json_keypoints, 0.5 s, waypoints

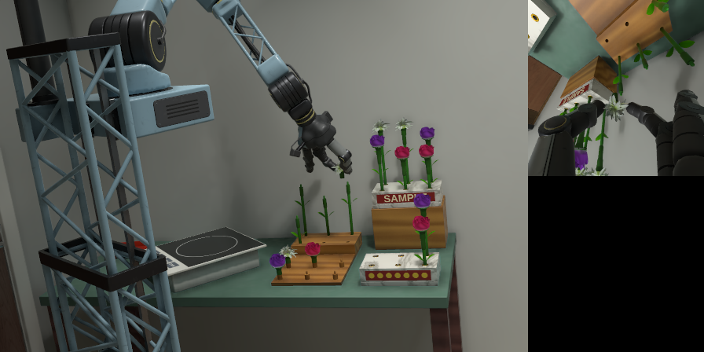R 664 -8 255, 53 -6 -85, 15 99 3, 36, tips 0 -31 175, 30 108 170, 0 28 178, -30 104 171. Camera -715 -1321 666, 63 75 -21, 74 -66 -13
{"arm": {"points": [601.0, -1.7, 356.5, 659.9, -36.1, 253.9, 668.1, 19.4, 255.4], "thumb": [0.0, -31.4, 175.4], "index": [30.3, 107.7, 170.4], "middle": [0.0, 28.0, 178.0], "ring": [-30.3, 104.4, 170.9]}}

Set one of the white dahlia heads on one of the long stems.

{"arm": {"points": [633.8, -10.1, 351.4, 698.8, -20.1, 248.9, 693.7, 21.7, 250.2], "thumb": [0.0, -28.2, 174.7], "index": [30.3, 112.6, 166.4], "middle": [0.0, 23.9, 176.9], "ring": [-30.3, 104.3, 170.9]}}
